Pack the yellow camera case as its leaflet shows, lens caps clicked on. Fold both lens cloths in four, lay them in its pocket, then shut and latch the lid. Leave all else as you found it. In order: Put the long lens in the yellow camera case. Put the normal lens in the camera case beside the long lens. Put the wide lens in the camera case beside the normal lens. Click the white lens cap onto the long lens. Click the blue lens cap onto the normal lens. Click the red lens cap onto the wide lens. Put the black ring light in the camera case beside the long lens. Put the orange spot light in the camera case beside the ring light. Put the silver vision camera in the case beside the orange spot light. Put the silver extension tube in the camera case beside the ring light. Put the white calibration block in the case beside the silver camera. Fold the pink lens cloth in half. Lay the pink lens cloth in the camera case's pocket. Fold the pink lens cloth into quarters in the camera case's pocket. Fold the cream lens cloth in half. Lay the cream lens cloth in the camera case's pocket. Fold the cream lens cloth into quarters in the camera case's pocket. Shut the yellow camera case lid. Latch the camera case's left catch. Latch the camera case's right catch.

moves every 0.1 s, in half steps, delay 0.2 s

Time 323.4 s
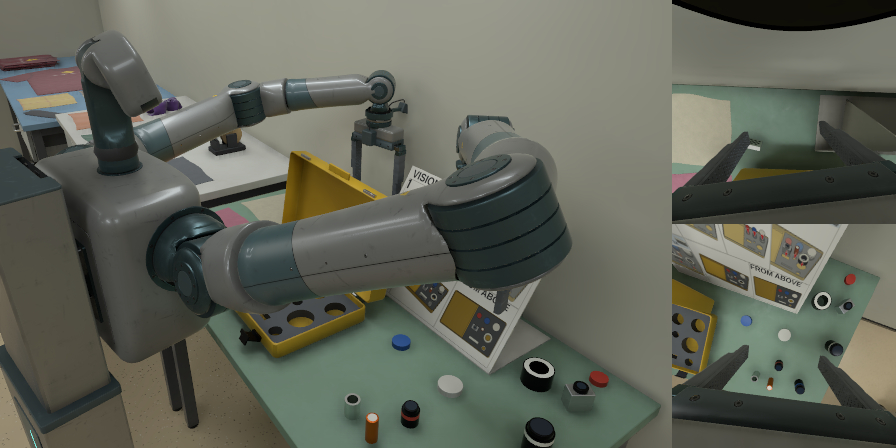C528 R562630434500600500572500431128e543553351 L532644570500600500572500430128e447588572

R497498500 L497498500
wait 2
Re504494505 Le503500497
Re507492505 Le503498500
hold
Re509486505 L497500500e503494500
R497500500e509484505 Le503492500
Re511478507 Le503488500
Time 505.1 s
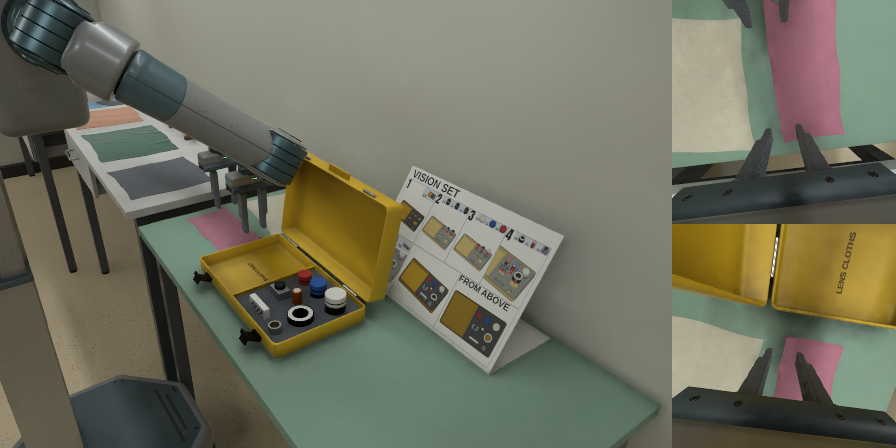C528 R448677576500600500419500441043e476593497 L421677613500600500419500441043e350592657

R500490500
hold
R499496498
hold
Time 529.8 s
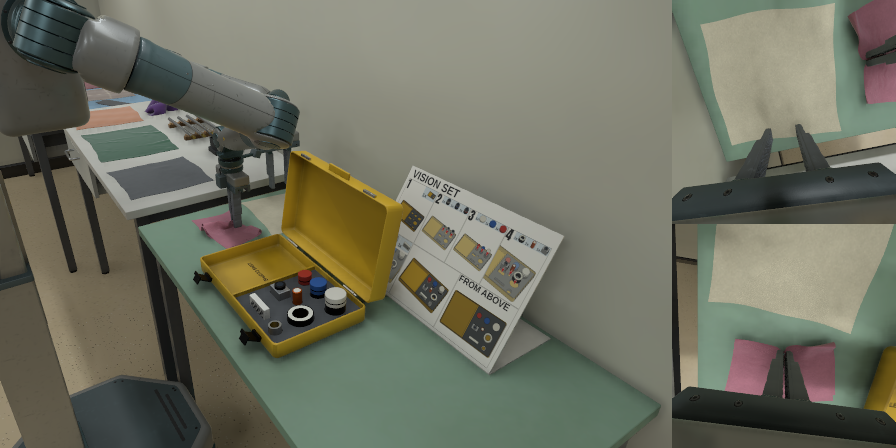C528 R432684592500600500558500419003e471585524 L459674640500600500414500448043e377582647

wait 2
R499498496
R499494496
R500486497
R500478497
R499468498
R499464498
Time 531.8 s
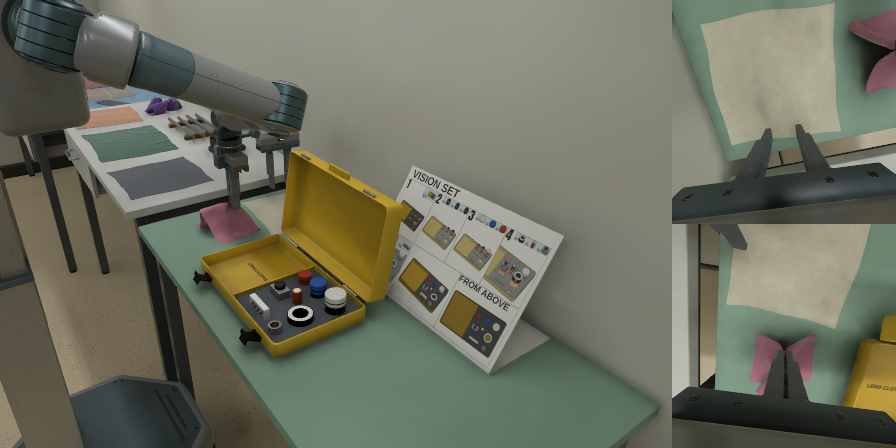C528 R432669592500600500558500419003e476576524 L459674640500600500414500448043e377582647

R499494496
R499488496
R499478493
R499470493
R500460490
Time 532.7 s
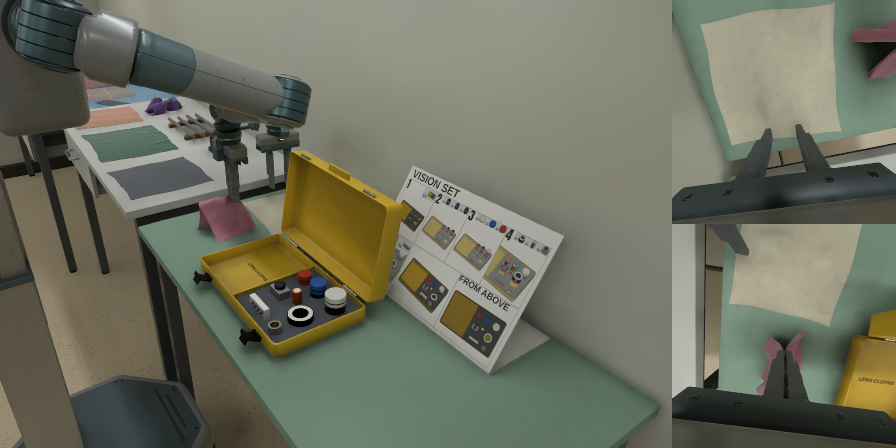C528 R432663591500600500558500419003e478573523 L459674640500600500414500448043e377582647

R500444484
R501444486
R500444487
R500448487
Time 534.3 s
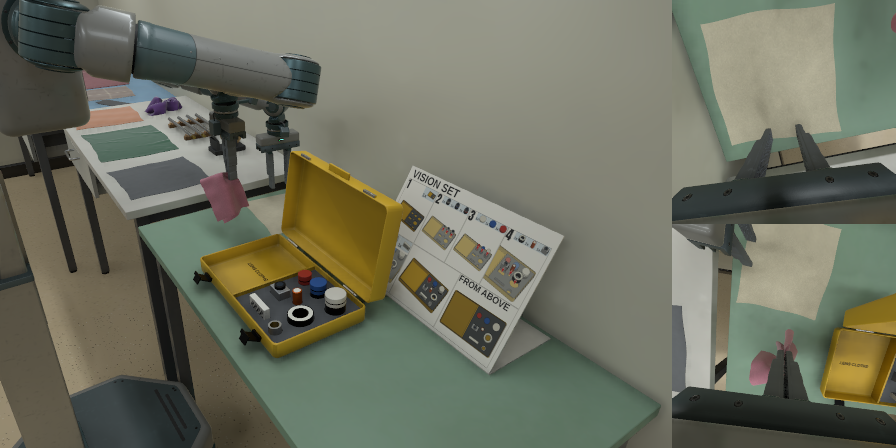C528 R433644587500600500558500419003e483562520 L459674640500600500414500448043e377582647

hold
R501496494502502499500
R504492492502506496500
R509488485504512492500
R512484480506518488500
R517478470506524485500
R521474465506528482500
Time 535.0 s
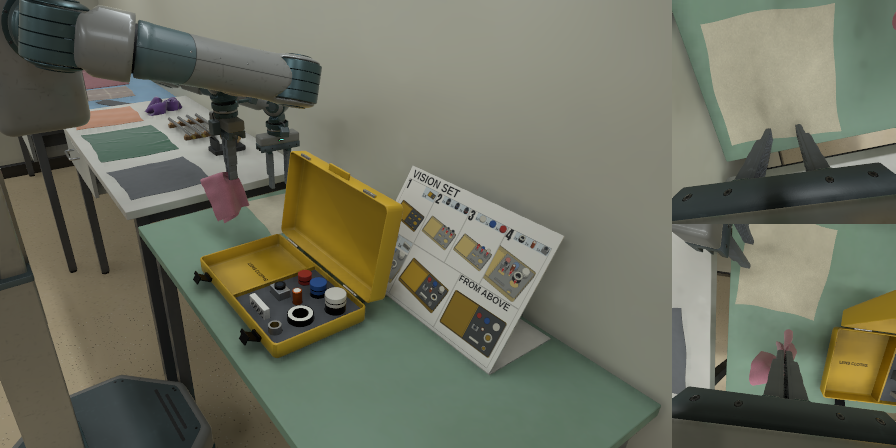C528 R434643586502600501555499417003e484561519 L459674640500600500414500448043e377582647

R522472461506532479500
R527472460508534478500
R527472460507534477500
R528472459507536477500
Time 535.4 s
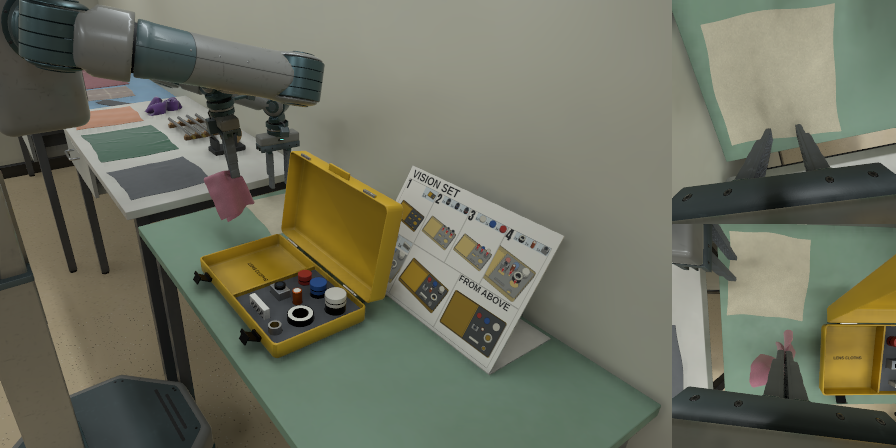C528 R437640580512599503542498409003e486559516 L459674640500600500414500448043e377582647

R528474459507536477500
R531476459509536477500
R534478457507534477500
R539480453507534477500e508480494
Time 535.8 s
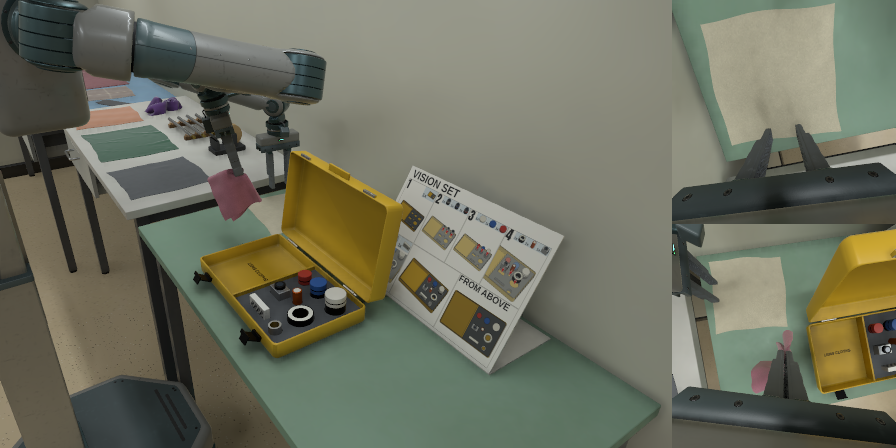C528 R442636574525597504523498403003e487558515 L459674640500600500414500448043e377582647

R545482445502536477500e511466494
R550484438499536477500e513448497
R557488433498536478500e511432501
R560492431497536477500e513430500
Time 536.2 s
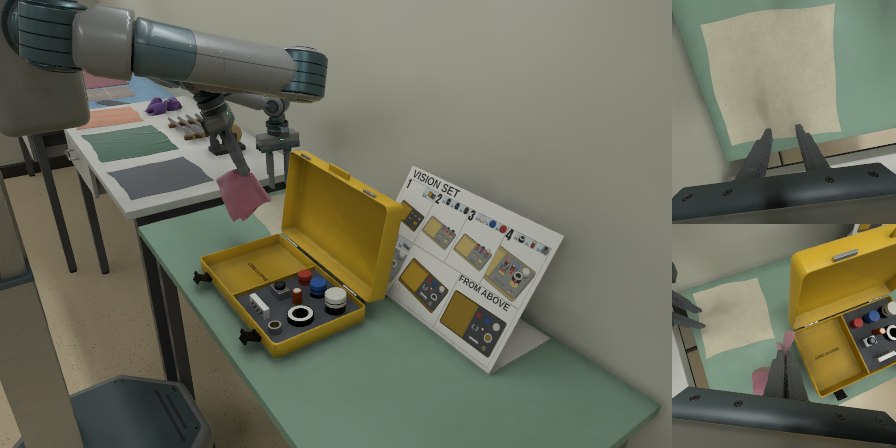C528 R448633567537593502505500400003e488554514 L459674640500600500414500448043e377582647

R565496431497536477500e512444493
R565500431495536478500e510470484
R564504433495536478500e507478487
R559508436496536480500e505478491
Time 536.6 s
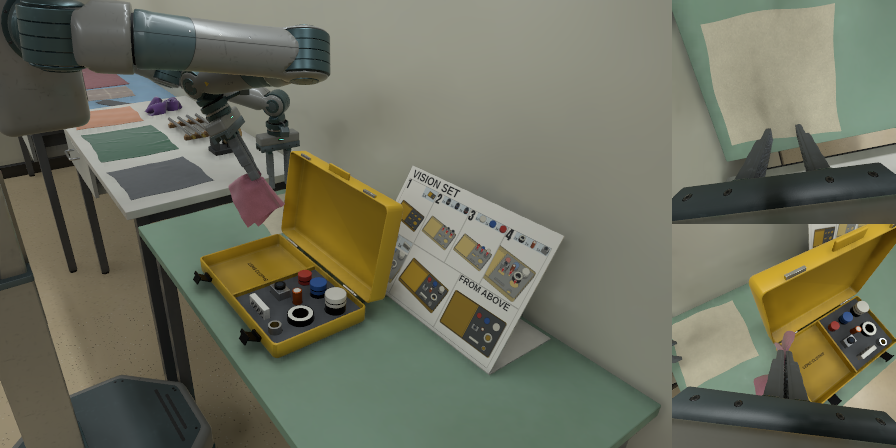C528 R458632557547588492486499401003e490545513 L459674640500600500414500448043e377582647

R546518449497528484500e503486495
R532528466498518488500e502508493
R516532482e499518498
R505528491
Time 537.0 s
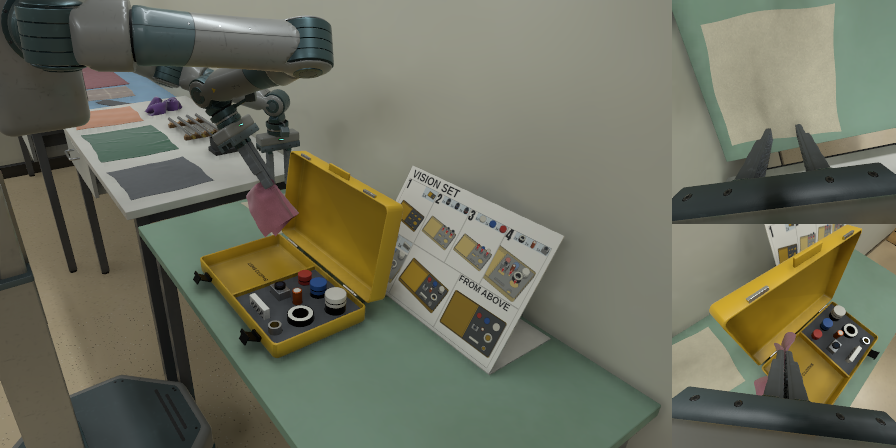C528 R467634548553583482468500405003e490543512 L459674640500600500414500448043e377582647

R501518494
hold
R499502498
hold
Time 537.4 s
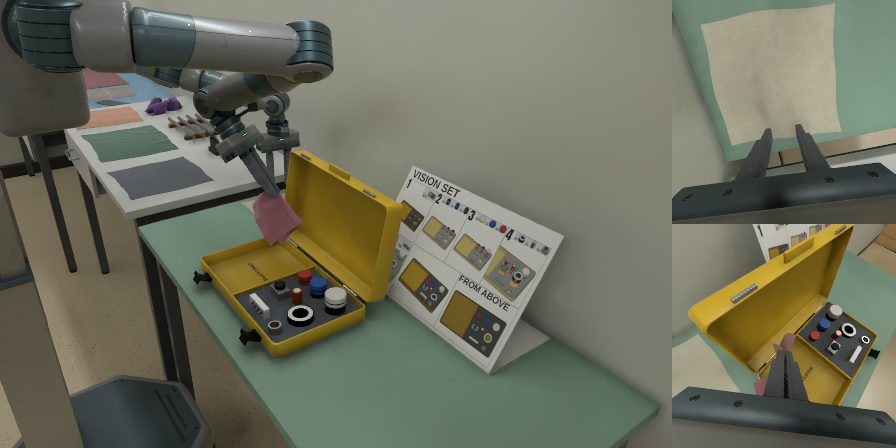C528 R468638546554581480466500406003e490546512 L459674640500600500414500448043e377582648

hold
hold
hold
hold
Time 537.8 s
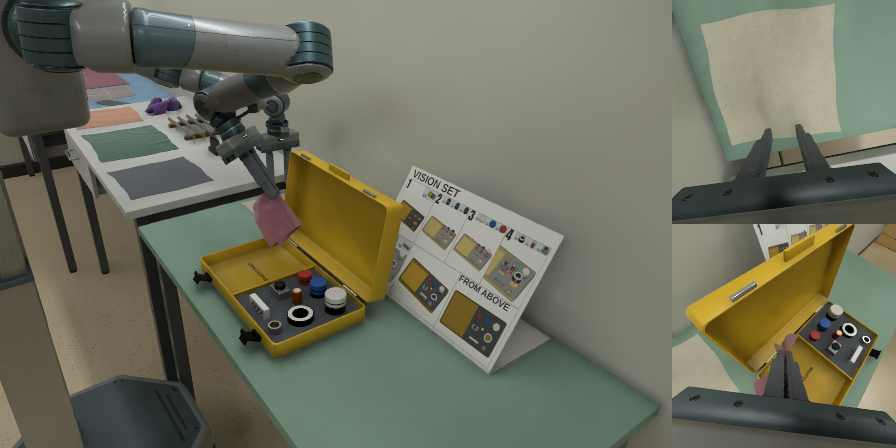C528 R468639546554582480466500406003e490546512 L459674640500600500414500448043e377582648

hold
hold
hold
hold
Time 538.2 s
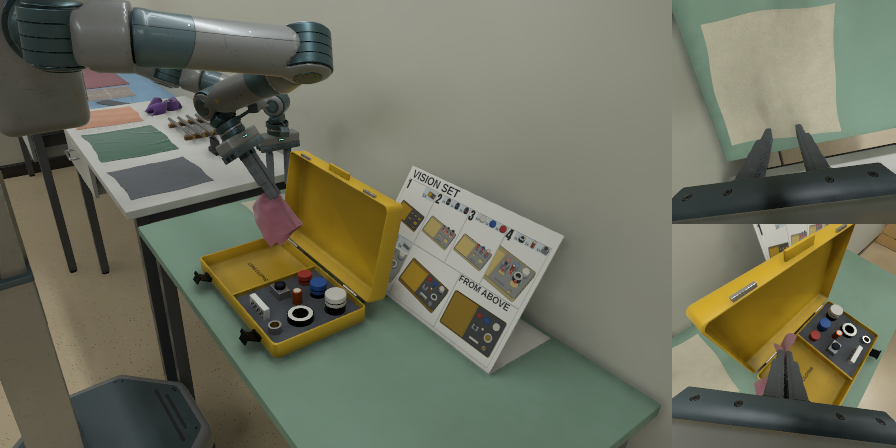C528 R468639546554582480466500406003e490546512 L459674640500600500414500448043e377582648

hold
hold
hold
hold
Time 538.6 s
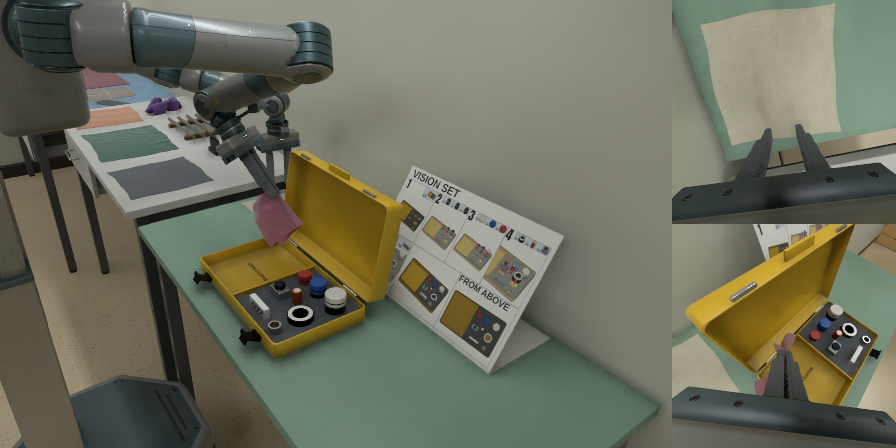C528 R468639546554582480466500406003e490546512 L459674640500600500414500448043e377582648

R497500497
R498504494
R497510490
R495514484
R495520478501502502500
R494524474
R494528471
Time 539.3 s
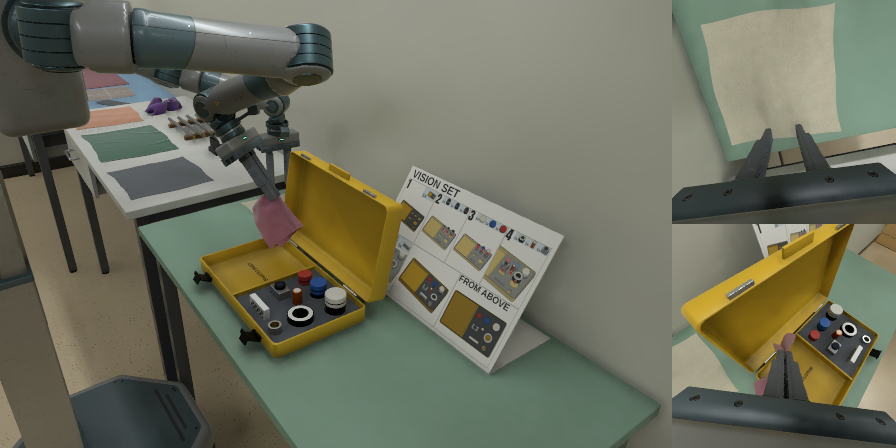C528 R468640545554582480466500406003e490548510 L459674640500600500414500448043e377582648

R493530469
R490530469
R489530470
R488528469
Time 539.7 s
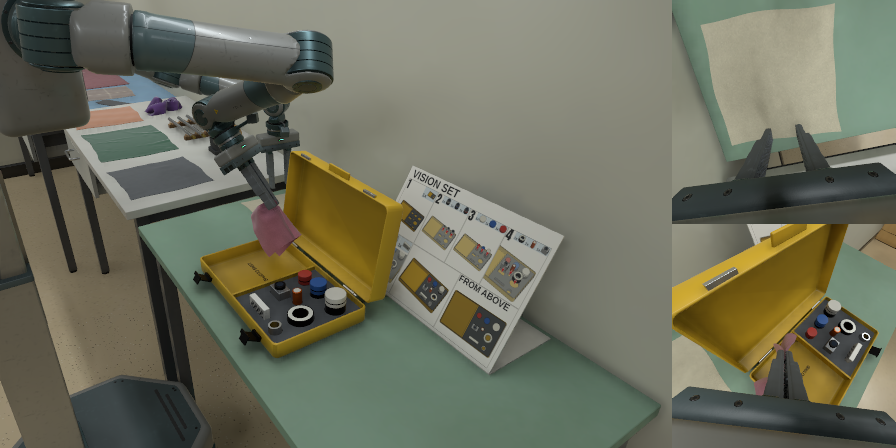C528 R468644541554582480465500406003e491550508 L459674640500600500414500448043e377582648

R489528470
R488528469
R489528470
R488528469
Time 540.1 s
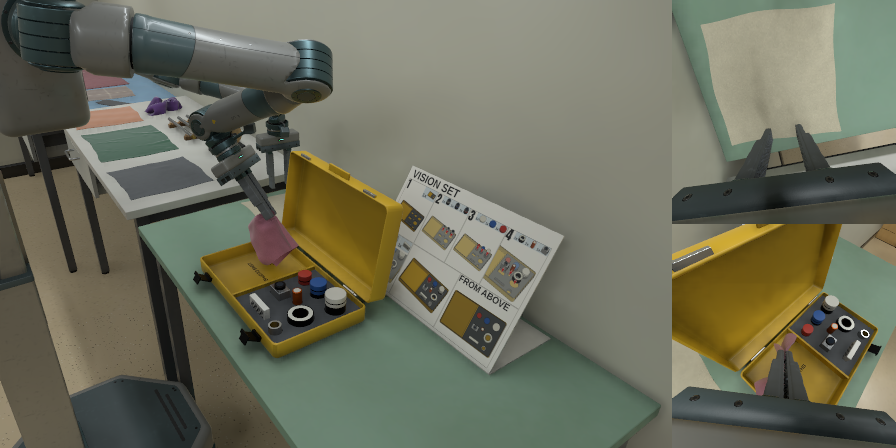C528 R466649537554582480465500406003e490554506 L459674640500600500414500448043e377582648

R486528470
R486528470
R487526472
R489524473
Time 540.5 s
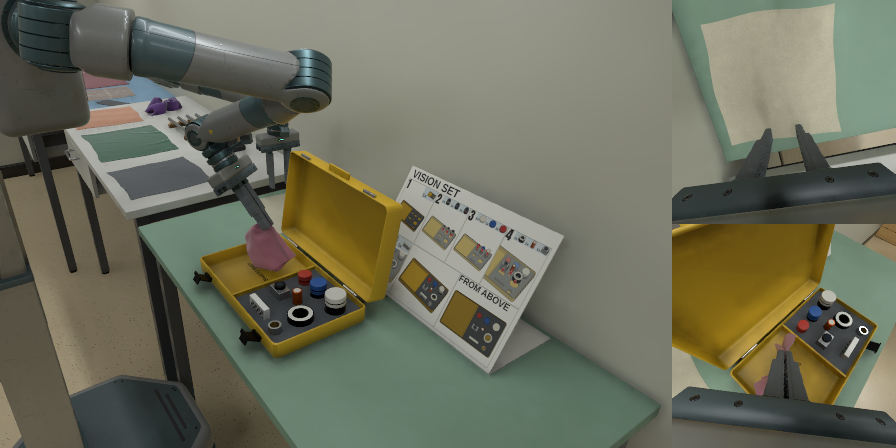C528 R465654532554582480465500406003e490558504 L459674640500600500414500448043e377582648

R490522478
R493516482
R494512487
hold
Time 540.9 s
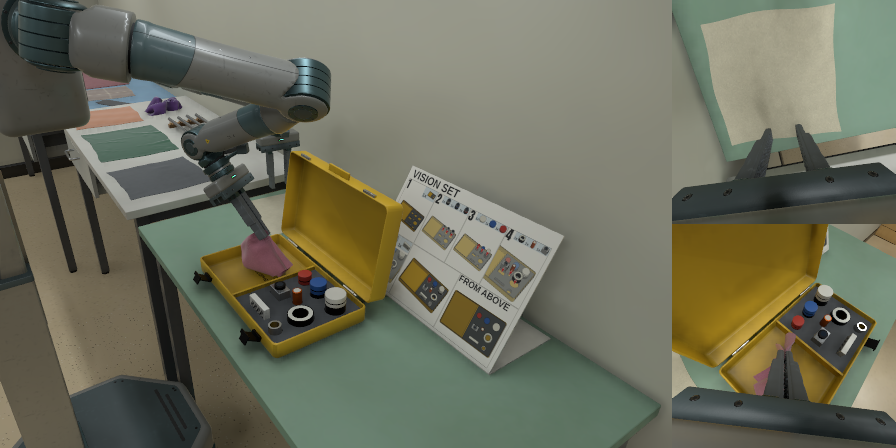C528 R463658528554582480465500406003e490563502 L459674640500600500414500448043e377582648

hold
hold
hold
hold
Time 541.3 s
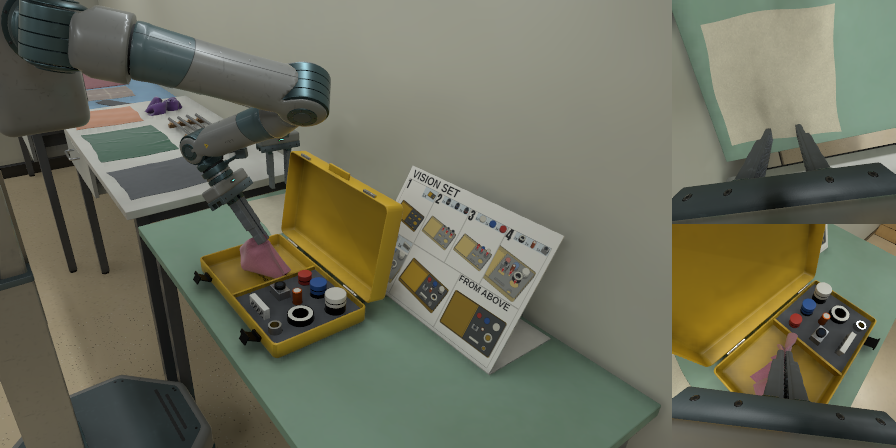C528 R463660526554582480465500406003e489564501 L459674640500600500414500448043e377582647

hold
R497498500
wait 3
R497498500
R496494501
R495488504500498500500
R495478507500496500500
R493466511500492500500
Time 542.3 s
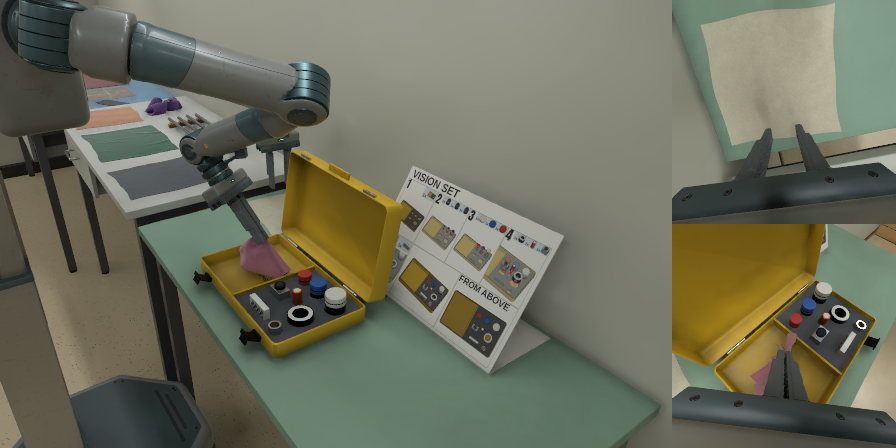C528 R462659527554582480465500406003e489563502 L459674640500600500414500448043e377582647

R489454514500490500500
R485442520500486500500
R483432524500484500500
R483428527500484500500
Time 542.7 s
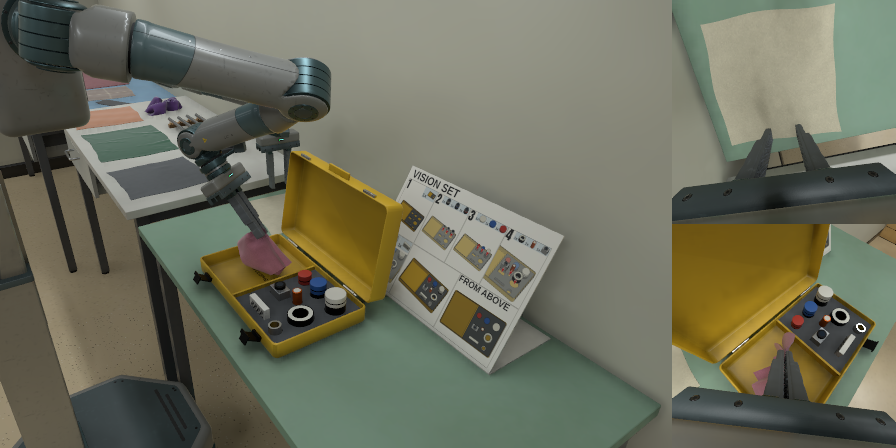C528 R462655528554582482469500405003e490561503 L459674640500600500414500448043e377582647

R481426531499482498500
R476432537499480498500e495452545
R469440548499476498500e490458554
R463454556500472500500e484462562
